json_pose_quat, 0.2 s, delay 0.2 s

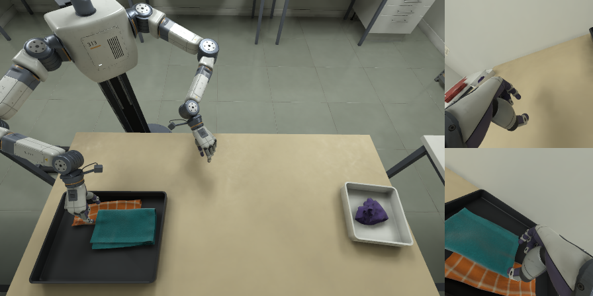R 624 -398 112, 13 6 -99, 77 -63 6, 39, tips 14 9 124, 15 84 125, 6 43 75, -10 40 66, -21 39 59. L 704 86 112, 28 -12 -95, -96 0 -28, 22, tips 15 -21 124, 15 -73 125, 7 -43 74, -10 -40 66, -21 -39 60. Base. Camera 1138 -199 992, -40 36 -84, 64 77 2
{"right": {"position": [0.624, -0.398, 0.112], "rotation": [0.002, 0.901, 0.427, 0.069], "gripper": 0.039, "thumb": [0.014, 0.009, 0.124], "index": [0.015, 0.084, 0.125], "middle": [0.006, 0.043, 0.075], "ring": [-0.010, 0.040, 0.066], "little": [-0.021, 0.039, 0.059]}, "left": {"position": [0.704, 0.086, 0.112], "rotation": [0.057, -0.693, 0.704, -0.141], "gripper": 0.022, "thumb": [0.015, -0.021, 0.124], "index": [0.015, -0.073, 0.125], "middle": [0.007, -0.043, 0.074], "ring": [-0.010, -0.040, 0.066], "little": [-0.021, -0.039, 0.060]}, "base": [0.000, 0.000, 0.000]}

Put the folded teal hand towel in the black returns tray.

{"right": {"position": [0.614, -0.416, 0.112], "rotation": [0.003, 0.912, 0.405, 0.069], "gripper": 0.040, "middle": [0.006, 0.043, 0.074]}, "left": {"index": [0.015, -0.072, 0.125], "middle": [0.006, -0.043, 0.074]}, "base": [-0.008, -0.009, 0.044]}
